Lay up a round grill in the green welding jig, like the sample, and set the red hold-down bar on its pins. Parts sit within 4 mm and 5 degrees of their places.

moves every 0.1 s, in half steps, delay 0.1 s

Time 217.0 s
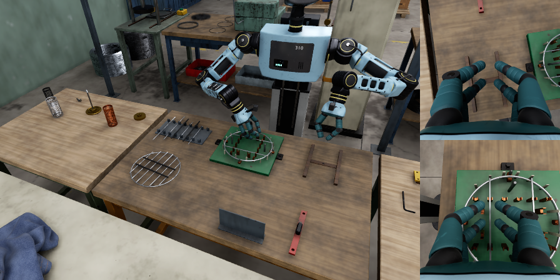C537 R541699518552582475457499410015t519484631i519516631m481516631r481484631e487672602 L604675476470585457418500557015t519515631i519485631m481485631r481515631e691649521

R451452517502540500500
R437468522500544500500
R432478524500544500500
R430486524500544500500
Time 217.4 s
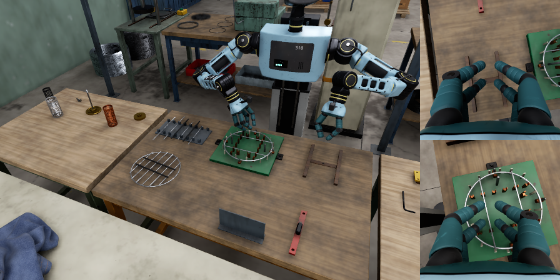C537 R533689520544582464437500422015t519484631i519516631m481516631r481484631e482668608 L604675476470585457418500557015t519515631i519485631m481485631r481515631e691649521

R427492523502544500500
R427496523502544500500
R428498525502544500500
R428498525500544502500
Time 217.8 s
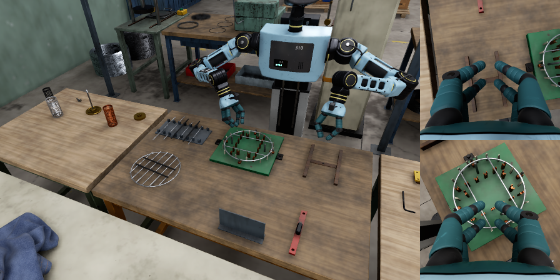C537 R519688524533582454418501443015t519484631i519516631m481516631r481484631e478662619 L604675476470585457418500557015t519515631i519485631m481485631r481515631e691649521

R428498525500544502500
R428498525502544502500
R428500525502546502500
R426500525502546502500
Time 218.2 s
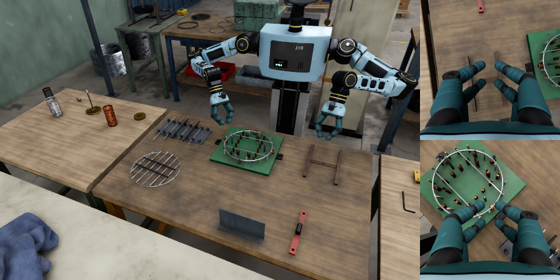C537 R506687527519583447405501467015t519484631i519516631m481516631r481484631e476653630 L604675476470585457418500557015t519515631i519485631m481485631r481515631e691649521

R428500527500544502500
R428498527500544502500
R430498526500544500500
R426500527502544500500
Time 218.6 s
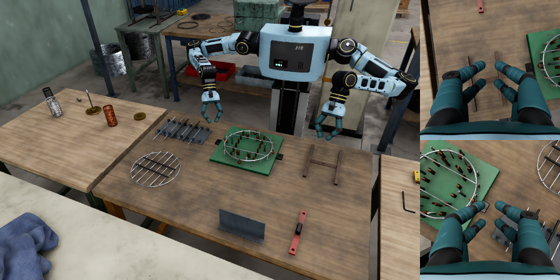C537 R492688531504583444400501495015t519484631i519516631m481516631r481484631e475643637 L604675476470585457418500557015t519515631i519485631m481485631r481515631e691649521

R424502527502546502500
R426506527502546502500
R428508527502544502500
R429514529502540502500
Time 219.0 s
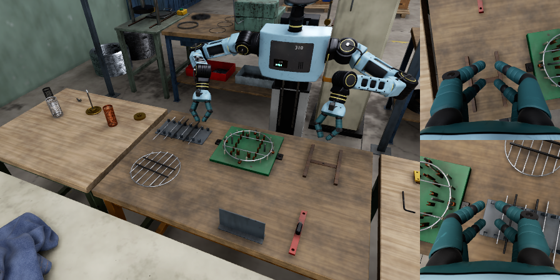C537 R478688536489584446402501522015t519484631i519516631m481516631r481484631e478650641 L604675476470585457418500557015t519515631i519485631m481485631r481515631e691649521

R430522528500532502500e513518511
R451530519500520502500
R472530512
R491522506
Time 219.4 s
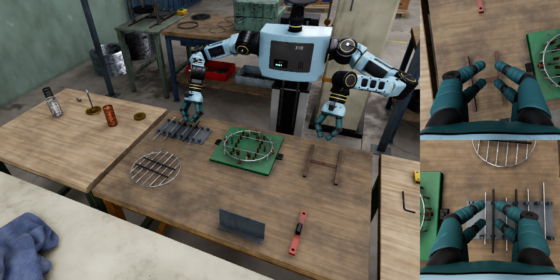C537 R465692540478584450409501542015t519484631i519516631m481516631r481484631e481654644 L604675476470585457418500557015t519515631i519485631m481485631r481515631e691649521

hold
hold
hold
hold
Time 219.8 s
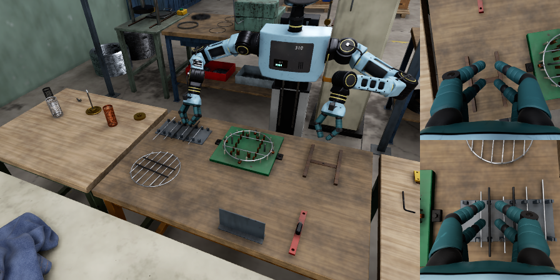C537 R465695541477584450409500542015t519484631i519516631m481516631r481484631e481654644 L604675476470585457418500557015t519515631i519485631m481485631r481515631e691649521

hold
R502498502
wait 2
R502508500
R502520500
R502532500
R502540500
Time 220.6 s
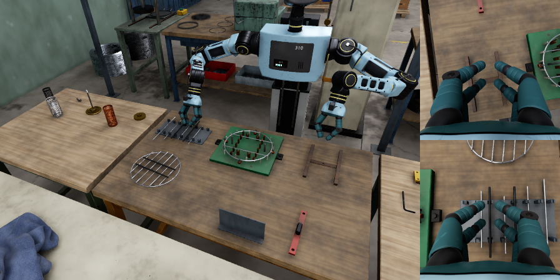C537 R465696540477584451409500542015t519484631i519516631m481516631r481484631e481654644 L604675476470585457418500557015t519515631i519485631m481485631r481515631e691649521

R502544502
R502542502500500502500
R502532502
R502522502e498498498
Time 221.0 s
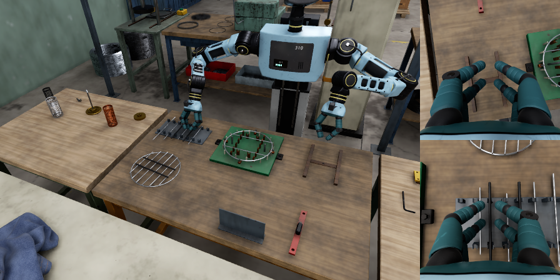C537 R465704540477584451409500542015t519484631i519516631m481516631r481484631e482656644 L604675476470585457418500557015t519515631i519485631m481485631r481515631e691649521

hold
hold
hold
hold
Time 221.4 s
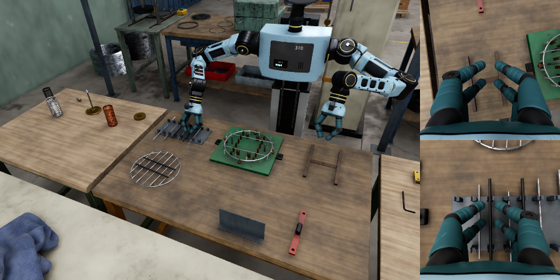C537 R465707540477584451409500542015t519484631i519516631m481516631r481484631e481656644 L604675476470585457418500557015t519515631i519485631m481485631r481515631e691650521

Rt500506499i500495500m500495500r500504500
R500500502
Rt500506500i500495500r500504500
Rt500504500i500495500m500495500r500505500
Rt500504500i500495500m500495500
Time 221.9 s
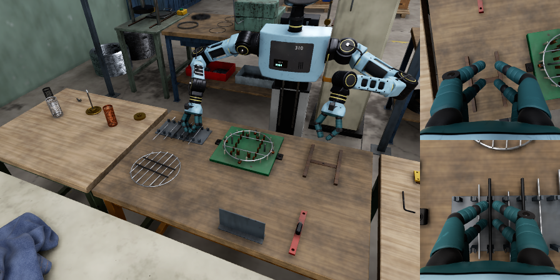C537 R465707540477584451409500542003t519491631i519510631m481511631r481489631e481656644 L604675476470585457418500557015t519515631i519485631m481485631r481515631e691650521

R502498502t500505500i500495500r500505500
Rt500502500i500497500m500499500r500501500
Rt500502499i500496498m500495498r500505498
hold
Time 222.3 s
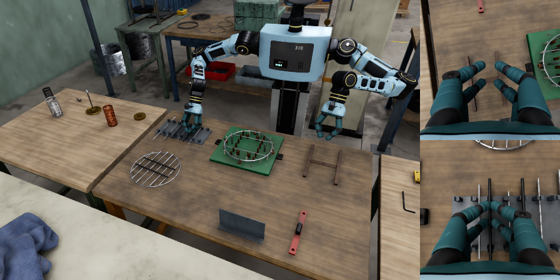C537 R465707540477584451409500542000t519494631i519508631m481510632r481490631e481656644 L604675476470585457418500557015t519515631i519485631m481485631r481515631e691650521

hold
R500492502
R500480502
R497462505
R492446508
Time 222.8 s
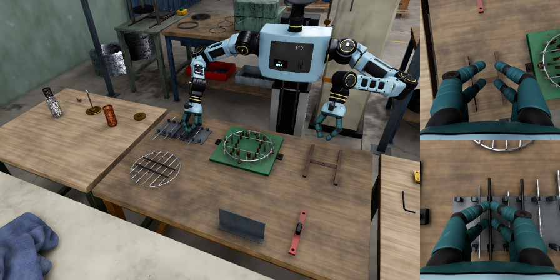C537 R465705540477584451409500542000t519494631i519507631m481509631r481491631e481655644 L604675476470585457418500557015t519515631i519485631m481485631r481515631e691650521

R478446513500498498500
R461464519
R458488522
R469508515
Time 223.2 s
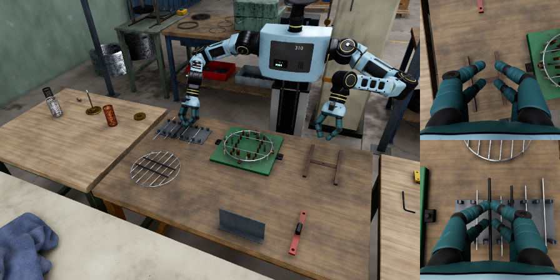C537 R461697542478584450409500542000t519494631i519507631m481509631r481491631e482655645 L604675476470585457418500557015t519515631i519485631m481485631r481515631e691649521

R486514509
hold
hold
R502500502
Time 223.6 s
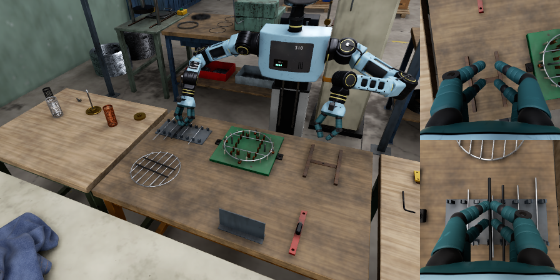C537 R457699544478584450409501542000t519494631i519507631m481509631r481491631e483656646 L603675476470585457418500557015t519515631i519485631m481485631r481515631e691650521

hold
hold
hold
R504508499502502500500
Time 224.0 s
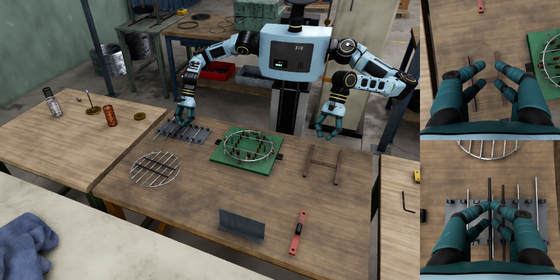C537 R457699544478584450409500542000t519494631i519507631m481509631r481491631e483656646 L604675476470585457418500557015t519515631i519485631m481485631r481515631e691650521

R506518499
R506526499502502500500e494494493
R506530501502502500500e495494495
R504528501
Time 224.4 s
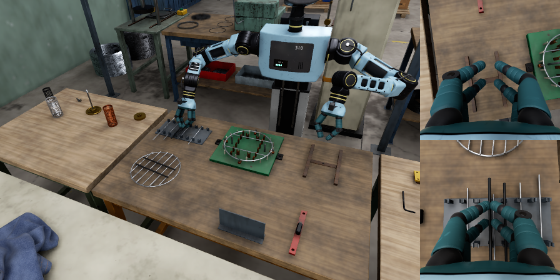C537 R458702543477584451410500543000t519494631i519507631m481509631r481491631e483656646 L604675476470585457418500557015t519515631i519485631m481485631r481515631e691649521

R502520502
R500510502
R502504502
hold
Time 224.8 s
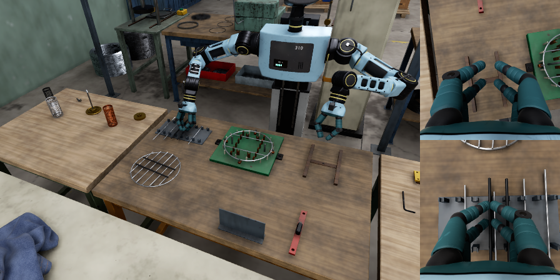C537 R458706543477585452410500543000t519494631i519507631m481509631r481491631e482656645 L604675476470585457418500557015t519515631i519485631m481485631r481515631e691649521

hold
hold
Rt500501499i500498499m500496498r500503499
Rt500497500i500502500m500499499r500499500
Rt500492500i500506500m500504499r500495500
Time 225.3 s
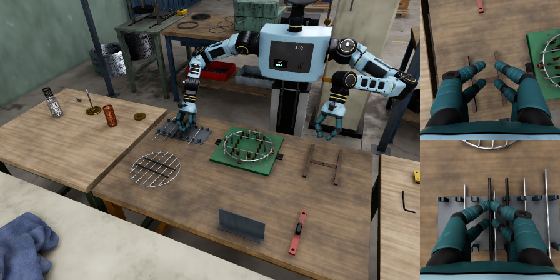C537 R458706543477585452410500543000t519494631i519507631m481510631r481491631e482656645 L604675476470585457418500557015t519515631i519485631m481485631r481515631e690649521

Rt500492501i500508501m500505500r500493501
hold
Ri500504500r500497500
Rt500499500
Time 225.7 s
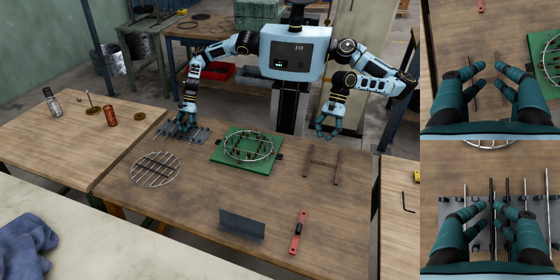C537 R458707543477585452410500543012t519486631i519514631m481515631r481486631e482656645 L604675476470585457418500557015t519515631i519485631m481485631r481515631e691650521

hold
R500492502
R500478502
R500460502
R500442502
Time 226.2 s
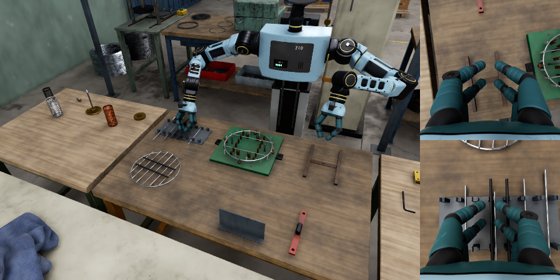C537 R458704543477585452410500543014t519485631i519516631m481515631r481485631e482655645 L604675476470585457418500557015t519515631i519485631m481485631r481515631e691649521

R502436502
R502436502
R502452502
R502472502
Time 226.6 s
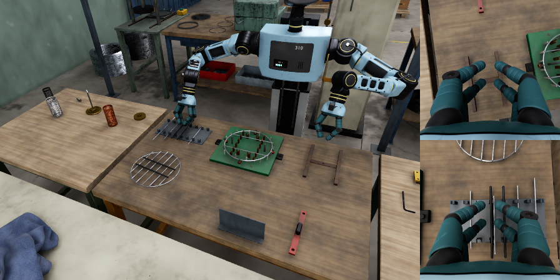C537 R458695543477585452410500543014t519485631i519516631m481515631r481485631e482655645 L604675476470585457418500557015t519515631i519485631m481485631r481515631e691649521

hold
hold
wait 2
Rt500492502i500507502m500507502r500492502
Rt500476504i500523504m500524504r500476504
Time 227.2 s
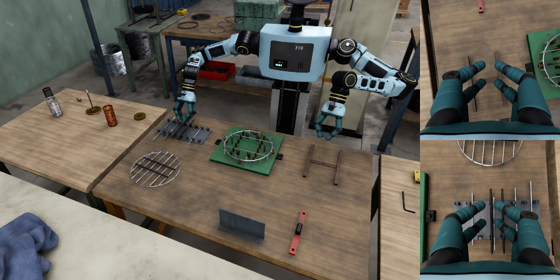C537 R458691543477585452410500543014t519485631i519516631m481515631r481485631e481654645 L604675476470585457418500557015t519515631i519485631m481485631r481515631e691649521

Rt500464502i500540502m500540502r500460502
Rt500459497i500543498m500543498r500457498
Rt500471496i500531496m500531496
R500498502
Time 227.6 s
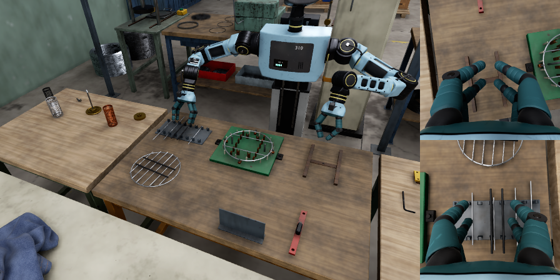C537 R458692543477585452410500543096t519443633i519555634m481555634r481445634e481654645 L604675476470585457418500557015t519515631i519485631m481485631r481515631e691649521

hold
hold
R502490500502500500500t500506500i500495500m500495500r500505500
R504482499504500499500t500512500i500488500m500489500r500512500
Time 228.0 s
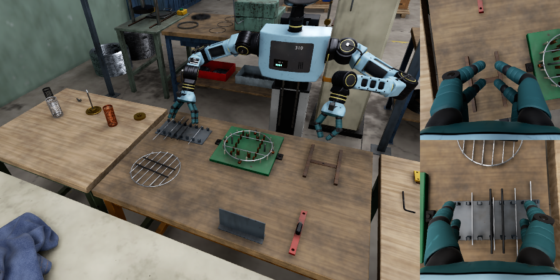C537 R458691543477585452410500543112t519434631i519565631m481565632r481435631e481654645 L604675476470585457418500557015t519515631i519485631m481485631r481515631e691649521

R504478499503500497500t500511500e488478491
R504474499505500497500t500511499i500489499m500490499r500510499
R506468499507500496500t500511499i500489499m500490499r500510499
R507460496509500496500t500511496i500489496m500490500r500511497
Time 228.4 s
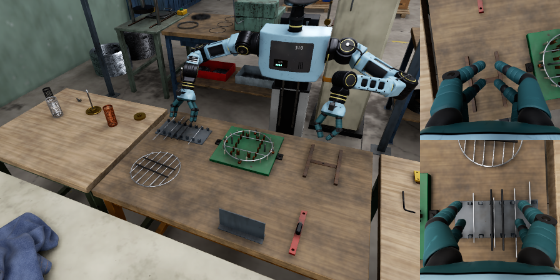C537 R458688543479586454410500543090t519447631i519553631m481554632r481447631e480651643 L604675476470585457418500557015t519515631i519485631m481485631r481515631e691649521

R509456494511498495500t500513488i500488489m500489493r500512490
R509452494513498493500t500517482i500482482m500488487r500516484
R515456493515500493500t500514485i500485484m500484482r500515484
R520458489515500493500t500510489i500489488m500486485r500512487
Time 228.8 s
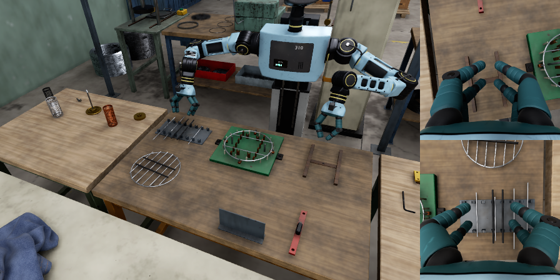C537 R459681542481590460410500543056t519465620i519537622m481541626r481462623e475643639 L604675476470585457418500557015t519515631i519485631m481485631r481515631e691649521

R524464488517500492500t500508495i500492493m500490489r500509491
R528468488517498492500t500509497i500492496m500491493r500508495
R526484490517498492500t500510499i500490498m500492497r500509498
R527502492517498492500t500505499i500493499m500490498r500509499
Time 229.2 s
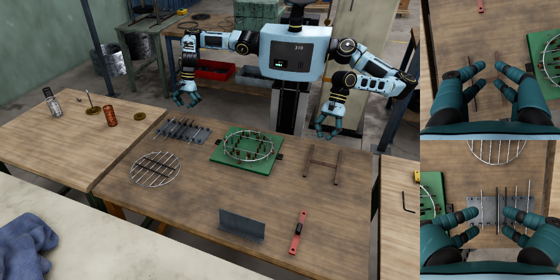C537 R463675540485594470410500543030t519478610i519524610m481526611r481476610e472624633 L604675476470585457418500557015t519515631i519485631m481485631r481515631e691649521

R523524495515500493500t500503500i500495500m500494500r500505500
R520540498515500493500i500497500m500495500r500504500
R516550498515500493500t500502499i500497498m500498498r500502498
R515554501516498490500t500501500i500499500m500499500r500501500
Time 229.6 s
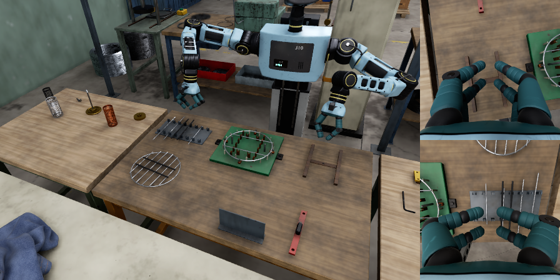C537 R468679538490598481409499542016t519484609i519516609m481517609r481484609e473611624 L604675476470585457418500557015t519515631i519485631m481485631r481515631e691649521

R513554501517498492500i500499500m500499500r500501500
R513554501515498493500
R511552502513500493500m500499500
R509552504513500493500
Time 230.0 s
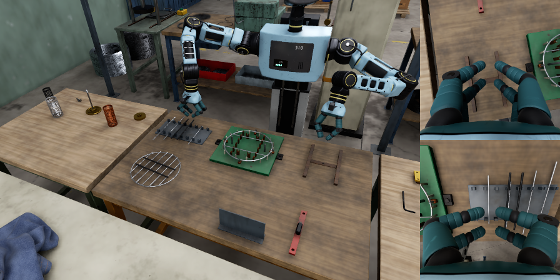C537 R470688538495599490409500541014t519485609i519515609m481516609r481485609e473609617 L604675476470585457418500557015t519515631i519485631m481485631r481515631e691649521

R507546505511500493500
R505542503509500496500
R505540503507500496500
R505536503
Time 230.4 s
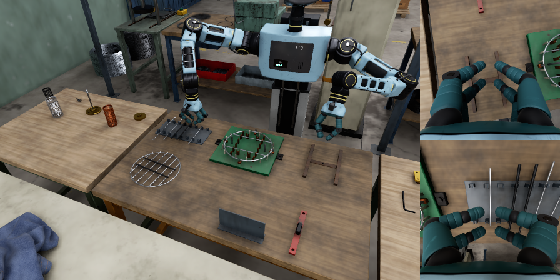C537 R471697539499600497409500542014t519485609i519515609m481515609r481485609e474609610 L604675476470585457418500557015t519515631i519485631m481485631r481515631e691649521

R505528503
R503520503500500500500
R502516502
R503514503
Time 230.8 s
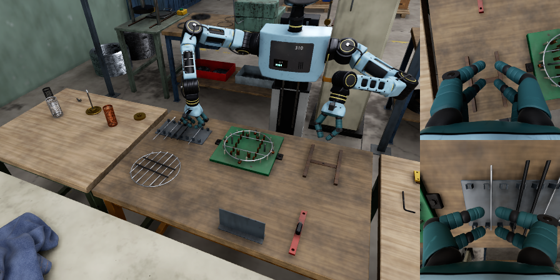C537 R472703539500600499409500541014t519485609i519515609m481515609r481485609e474610606 L604675476470585457418500557015t519515631i519485631m481485631r481515631e691649521

R502510502
hold
hold
hold
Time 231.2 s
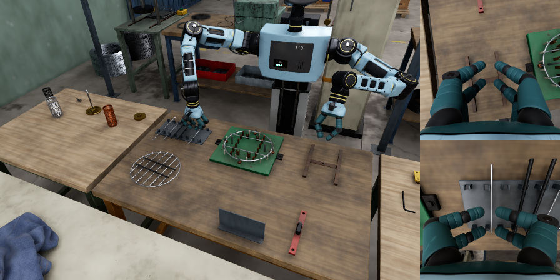C537 R472705539500600500409500541014t519485609i519515609m481515609r481485609e474611605 L604675476470585457418500557015t519515631i519485631m481485631r481515631e691649521

R500508502
R498520502
R498534502502500500500
R497542503
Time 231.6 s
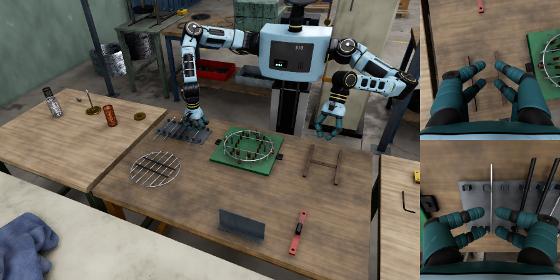C537 R471707539500600500409500541014t519485609i519515609m481515609r481485609e474611605 L604675476470585457418500557015t519515631i519485631m481485631r481515631e691649521

R498544502
R499540504e506506470
R501532504
R500522502
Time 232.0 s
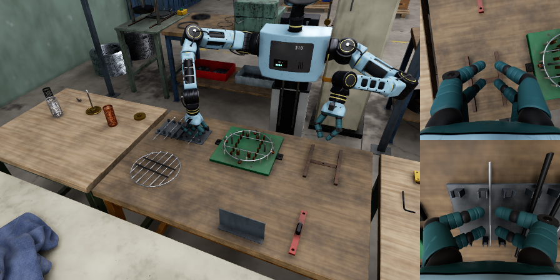C537 R471716539500600501409500541014t519485609i519515609m481515609r481485609e474613599 L604675476470585457418500557015t519515631i519485631m481485631r481515631e691649521

hold
R500504502
hold
hold
Rt500505500i500495500m500495500r500505500
